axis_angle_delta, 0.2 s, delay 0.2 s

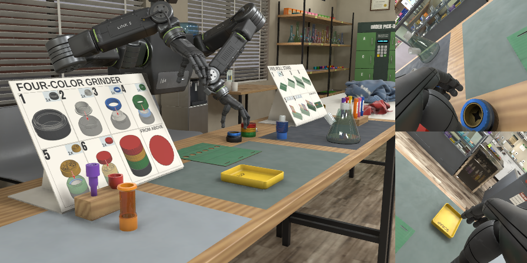R 456 -340 248, 0 0 -100, 100 0 0, 81, tips 13 -10 103, 18 89 104, 3 89 105, -11 90 102, -24 88 86. L 379 32 60, -1 0 -100, -93 -37 1, 68, tips 13 1 104, 18 -80 105, 4 -80 105, -11 -80 102, -23 -78 91. Base. Camera 1130 -1302 319, -56 81 -18, 83 56 0

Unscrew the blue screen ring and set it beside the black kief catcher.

right position: 0.0 0.0 0.0
left position: -0.3 0.1 0.0; rotation: 0.00 0.00 -1.00 62.1; gripper: 6.8; thumb: 0.0 0.1 0.0; index: 0.0 0.0 -0.1; middle: 0.0 0.0 0.0; ring: 0.0 0.1 0.0; little: -0.1 -0.2 -0.1
base: 0.0 0.0 0.0
